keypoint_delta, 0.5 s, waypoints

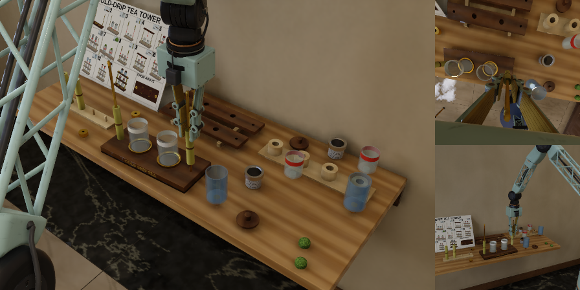R -77 786 1040, -1 100 -1, 82 0 -57, 21. Base. Camera 957, 0 63 78, 100 0 0

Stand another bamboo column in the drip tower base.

R500532498508500497492500508 B500500500
